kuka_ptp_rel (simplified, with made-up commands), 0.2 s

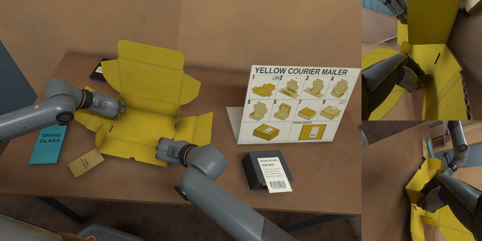R joints 12 82 -52 135 48 -20 -44, 444 -158 54, 60 6 -80, -11 99 -1, 0, tips 16 38 123, 24 52 124, 6 51 124, -13 50 120. L joints 12 39 -37 114 39 -46 -53, 551 94 29, 60 3 -80, -5 100 0, 0, tips 17 -38 123, 24 -52 125, 6 -53 124, -13 -54 120. Torso joints 644. Base. Camera 128 -215 654, 60 8 -80, 27 -96 11

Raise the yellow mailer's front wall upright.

R: PTP_REL {A1 11.60, A2 -2.42, A3 -1.71, A4 -4.36, A5 23.55, A6 -11.08, A7 -7.66}
L: PTP_REL {A1 -0.10, A2 -0.03, A3 -0.04, A4 0.07, A5 -0.17, A6 0.01, A7 0.05}
